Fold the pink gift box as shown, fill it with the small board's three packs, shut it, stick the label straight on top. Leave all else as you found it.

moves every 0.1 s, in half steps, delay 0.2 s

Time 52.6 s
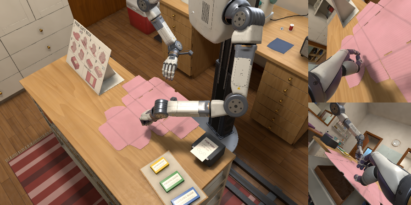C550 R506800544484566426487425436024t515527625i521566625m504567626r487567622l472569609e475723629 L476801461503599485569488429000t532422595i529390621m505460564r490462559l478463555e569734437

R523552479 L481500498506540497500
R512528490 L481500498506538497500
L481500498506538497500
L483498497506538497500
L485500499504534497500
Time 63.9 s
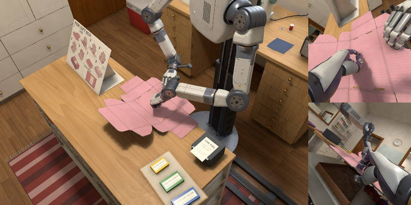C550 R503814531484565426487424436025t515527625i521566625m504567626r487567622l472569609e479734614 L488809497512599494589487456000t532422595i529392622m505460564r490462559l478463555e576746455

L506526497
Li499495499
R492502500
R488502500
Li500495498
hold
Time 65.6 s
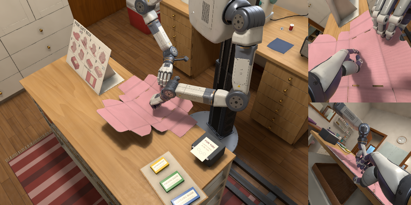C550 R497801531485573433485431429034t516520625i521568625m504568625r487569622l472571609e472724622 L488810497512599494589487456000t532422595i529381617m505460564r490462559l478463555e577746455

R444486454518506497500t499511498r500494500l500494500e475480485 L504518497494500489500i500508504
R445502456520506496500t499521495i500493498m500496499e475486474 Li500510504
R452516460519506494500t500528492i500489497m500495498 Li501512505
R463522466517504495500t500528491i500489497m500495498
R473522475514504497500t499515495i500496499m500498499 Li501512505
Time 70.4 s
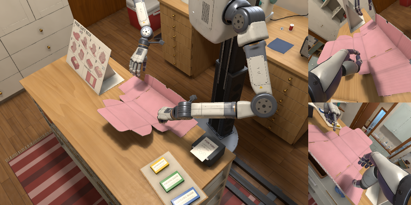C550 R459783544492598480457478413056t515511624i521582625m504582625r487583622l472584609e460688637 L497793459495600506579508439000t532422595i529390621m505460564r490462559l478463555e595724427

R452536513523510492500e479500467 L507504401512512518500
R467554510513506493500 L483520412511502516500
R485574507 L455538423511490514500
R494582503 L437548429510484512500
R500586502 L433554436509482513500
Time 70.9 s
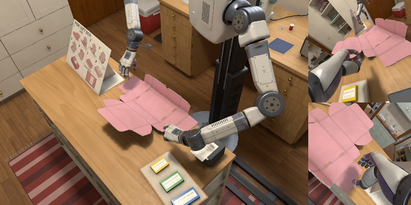C550 R446789548500600500447500415056t515511624i521582625m504582625r487583622l472584609e455686630 L501792435482597517569525432000t532422595i529390621m505460564r490462559l478463555e596723426

R500580500 L435550439508482511500
R500564500e508546480 L447544449506484509500
R500546500 L460532461505488507500
R502526502 L478520480
Ri500504501m500503501
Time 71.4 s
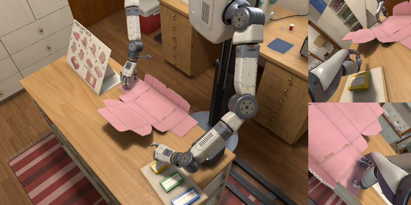C550 R445809549501600502447502415056t515511624i521582625m504582625r487583622l472584609e457700625 L486803418469592523573539444000t532422595i529390621m505460564r490462559l478463555e572731433

R503526506i500505502
Rt501501501m500503502
Ri501506502
Rt502502501i501508501m499503501
hold
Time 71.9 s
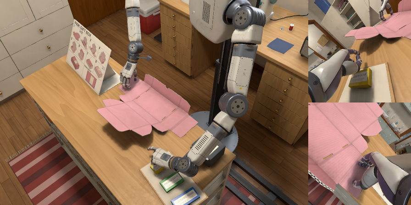C550 R445810548500600500447500415054t514510624i520578625m504581625r487583622l472584609e457701624 L482806415466591523574541448000t532422595i529390621m505460564r490462559l478463555e565731434

Ri501509500m499503501 L491504498
Ri501509500 L489504498
Rt503501500i502510500m500503501
Ri502510500
Ri502510500
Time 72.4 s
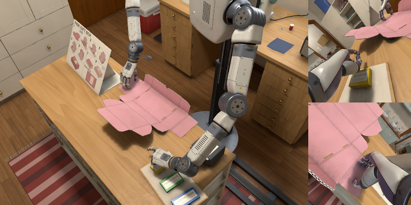C550 R445809548500600500447500415054t514512625i520579625m504582625r487583622l472584609e457700624 L482806415466591523574541447000t532422595i529390621m505460564r490462559l478463555e564731434

Ri501510500
Rt503500500i501510500 L494504499
L477502517
L457500541
Rt504500501 L445496562
L443490572e513514514
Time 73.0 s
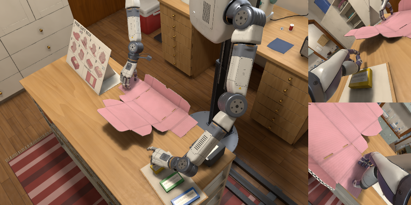C550 R445810548500600500447500415056t514511624i522582625m504582625r487583622l472584609e457701625 L481806416466591523574541448000t532422595i529390621m505460564r490462559l478463555e564731434

Ri500508501 L467472570503498506500e542516504
Ri499505500 L500452561508498511500
Rt502507500i499498500m500500501 L531442557511500514500
Rt501513499i499494500m500498500 L548444558511502514500
Rt502520497i499489499m500495499 L561462564509502513500
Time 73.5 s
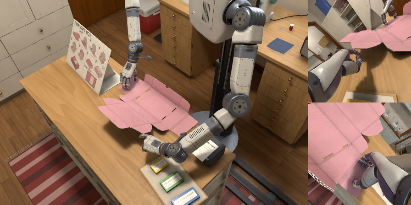C550 R444810548500600500447500415058t514511625i522587626m504581625r487583622l472584609e457700624 L472800432463589525574545449000t532422595i528390621m505460564r490462559l478463555e572735437

L568482566506504509500
Rt502517498i500490500m500497500 L573496572505504505500i501500500e590496515
Rt502508500m500501501 L573500572505504503500e585492516
Rt501499501i500492501m500503501 L576506575500506498500e580484511
Rt501496501i500493500 L571510574494508491500e568478503
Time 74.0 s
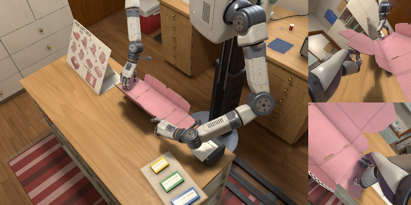C550 R445810548500600500447500415044t515522623i521586625m504577624r487583622l472584609e457701624 L488791448455584531568554451000t532422595i528390621m505460564r490462559l478463555e596735439

Rt501494501i500494500m500504501 L555516575487508484500e544470485
Rt501493501i500495500 L530520574484510479500
Rt501493501i500496500 L497530572481512475500
Rt501492501 L468540567478510472500
Ri500497500 L460552557479506474500i502500501
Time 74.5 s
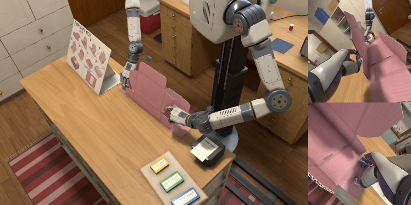C550 R444810547500600500447500415045t515522623i521584625m504578625r487583622l472584609e457701624 L504794467465589527569545444000t532422595i528390621m505460564r490462559l478463555e610730438

Rt501492501 L469560539482502479500
Rm500504501 L485558525487502484500
L496546519490502490500i502501501
Rt501492502 L503540514492502491500i503506502
L505538513i504509504
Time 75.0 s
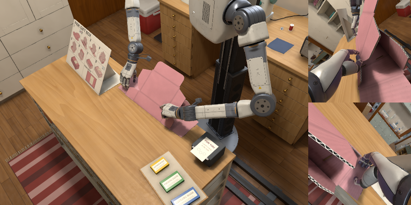C550 R444810547500600500447500415045t514521623i521584625m504578624r487583622l472584609e457701624 L498805478482597515573523436000t532422595i528383619m505460564r490462559l478463555e596733436

L503522506t501502502i504511504
Rt502491501 L499500496495506495500t501503504
R502526512 L491490473500510500500t501504504i506512505
Ri500498501 L488486447508514511500t501503503i505514506
L490492427513512516500t500501500i504513504
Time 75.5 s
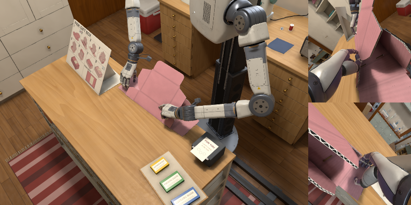C550 R445810547500600500447500415045t513521623i521583625m504578624r487583622l472584609e456701624 L498806479483597515573523436000t532421593i526381618m505460564r490462559l478463555e595734436

L495500420516510517500t500499499i502510503
L499508421513506514500i501506501
L501510422510502510500
L506510424505498505500i500503500
L508508425502496502500
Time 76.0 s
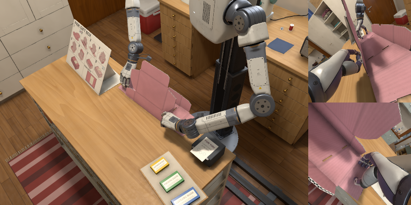C550 R444810547500600499447499415046t514520623i521583625m504579625r487583622l472584609e457701624 L497805463473593527564538433000t533422594i531398624m505460564r490462559l478463555e595733436

L510504433495490495500i500499500
L511500443490482490500i498491498
L512496457487480486500i498490498
L510494468490480488500
L504496481492488491500
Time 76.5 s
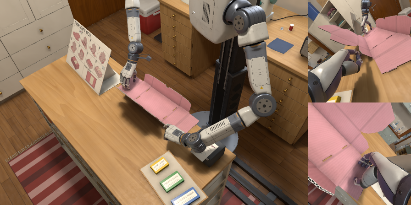C550 R444810547500600499447499415046t514520623i521583625m504579625r487583622l472584609e457701624 L500806445472593524569537438000t533422594i531397623m505460564r490462559l478463555e596732435

L500500492
hold
hold
hold
hold
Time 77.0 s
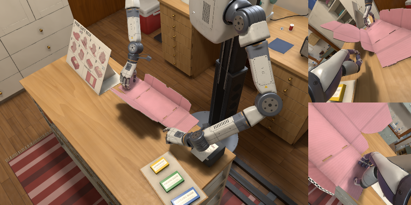C550 R444810547500600499447499415046t514520623i521583625m504580625r487583622l472584609e457701624 L502805441476595517576530442000t533422594i529390622m505460564r490462559l478463555e599728432

hold
L496502503
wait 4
R504526511 B500499500
R506526511 L498500498 B501498501
R508526511 L500500498 B501497501
R508526509 L499502496 B501496502
R510526508504502499500 L499502496 B501495502
R512526508 L501500494 B501494503
R514526508 L500500492 B501493503
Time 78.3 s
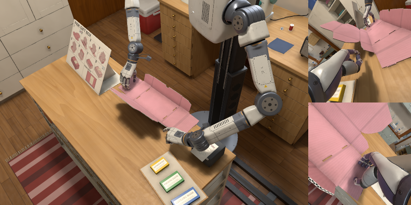C550 R444810547500600499447499415047t514520623i521583625m504580625r487583622l472584609e456701625 L502805441476595517576530442000t533422594i529390622m505460564r490462559l478463555e599728433

R515526505504502497500 L502502489500502500500 B502492503
R517526505504504497500 L502502489 B502491504
R517526505 L502502489 B502490504
R519526504 L504500489500502498500 B503490505
R521526502506502497500 L504500487 B503489505
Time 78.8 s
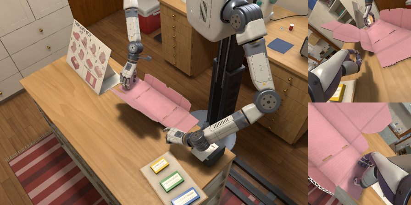C550 R444810547499600499447499415047t514520623i521583625m504580625r487583622l472584609e453702626 L502805441475595517576530443000t533422594i529390622m505460564r490462559l478463555e598728436

R520526500506504497500 L503502485500502500500 B502488505
R522526500 L505502485500502500500 B502487505
R523526502504504499500 L507500484500504500500 B503486506
R525526501 L505500483e496492491 B503485507
R524526499504504497500 L507502482 B503485507
